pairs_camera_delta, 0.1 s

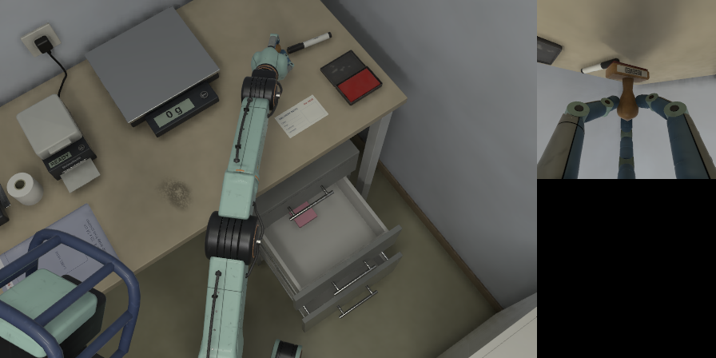R 19 -342 1485, 16 -58 80, -84 -50 -20, 25, tips 0 -19 146, 19 12 147, -17 10 146. Camera 2211, -6 -38 -92

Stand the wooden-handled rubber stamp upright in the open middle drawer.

position x=+17 y=+32 z=-15 rotation rx=+0.1 ry=+0.7 rz=+1.6 grip=-15 thumb thumb_x=+0 thumb_y=+12 thumb_z=-6 index index_x=-15 index_y=-11 index_z=-9 middle middle_x=+14 middle_y=-7 middle_z=-7
